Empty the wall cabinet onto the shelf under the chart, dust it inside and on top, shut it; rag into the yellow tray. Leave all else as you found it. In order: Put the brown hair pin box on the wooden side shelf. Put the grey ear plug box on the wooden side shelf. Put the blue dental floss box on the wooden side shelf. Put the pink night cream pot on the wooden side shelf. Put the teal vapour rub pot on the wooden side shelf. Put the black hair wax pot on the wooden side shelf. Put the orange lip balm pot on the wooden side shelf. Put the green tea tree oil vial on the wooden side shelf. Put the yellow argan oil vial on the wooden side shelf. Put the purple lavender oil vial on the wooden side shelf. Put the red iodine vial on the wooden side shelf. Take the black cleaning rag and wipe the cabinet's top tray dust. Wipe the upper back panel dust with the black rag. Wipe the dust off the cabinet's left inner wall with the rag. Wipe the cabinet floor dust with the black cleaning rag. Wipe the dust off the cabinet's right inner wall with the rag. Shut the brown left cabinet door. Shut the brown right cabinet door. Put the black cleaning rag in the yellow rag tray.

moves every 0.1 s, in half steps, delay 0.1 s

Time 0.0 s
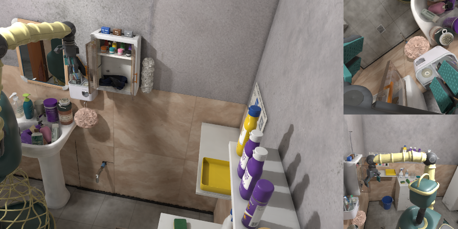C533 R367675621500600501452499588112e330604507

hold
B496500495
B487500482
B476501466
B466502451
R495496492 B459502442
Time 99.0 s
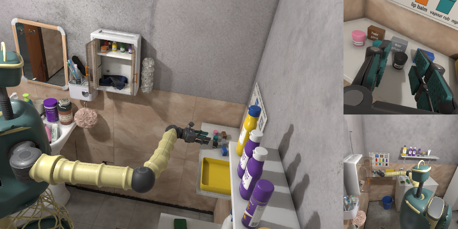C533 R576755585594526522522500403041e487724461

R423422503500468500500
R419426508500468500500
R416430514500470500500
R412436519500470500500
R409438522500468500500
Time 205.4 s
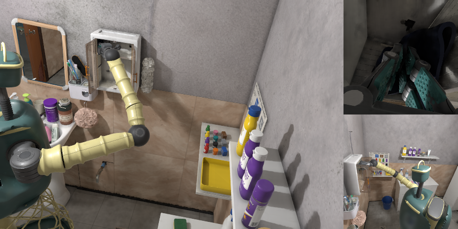C533 R404653667458508590503600493008e476717529

R497466499534500516500e495562518
R498472501530502514500
R498478504525502512500e496534512
R498484511517508508500e496510512
R498494518508516502500e489514524
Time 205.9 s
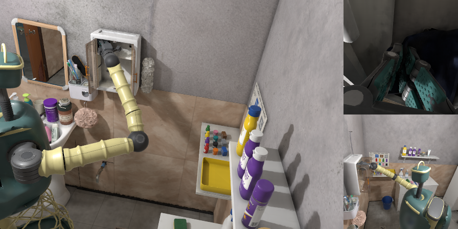C533 R404645667459479589491598519007e475729533

R502498521503518501500
R507498517501516502500
R512502500494512499500
R523508477486510497500
R539516458478510495500
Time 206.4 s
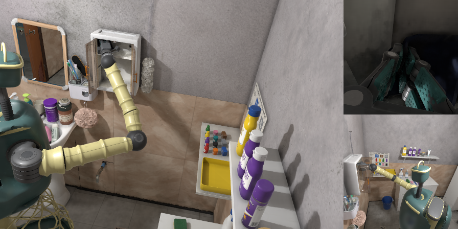C533 R405646671471478593493598520007e473732537

R548520445474512493500
R542518436476512492500
R530514430482512495500
R519512420491512497500e528458405
R513516415494510499500e526466401
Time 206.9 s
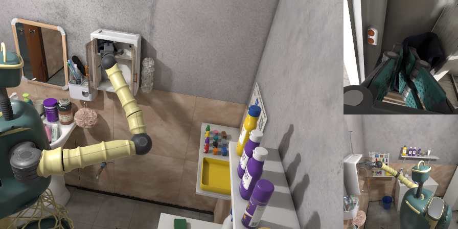C533 R416650655481498598499600502007e481722518

R509532430497508499500
R506556458
R503584486
R498596501499500498500
R495588515
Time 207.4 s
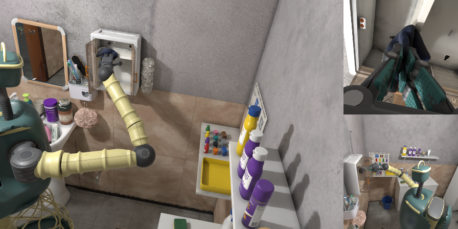C533 R418662639487499599499600501007e486726500

R494566535498496501500
R490540564498492501500
R485518586499488498500
R482502596502486499500
R478490594508486502500
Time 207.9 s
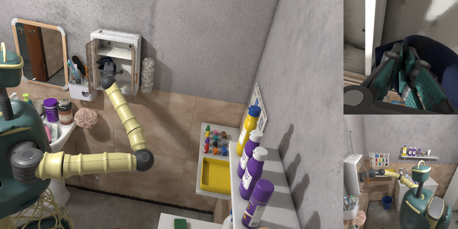C533 R417678652482500598500600500007e484736507

R471478576518486505500
R467470555523484506500
R466470536522486507500
R472478523516492506500
R474488512509496503500
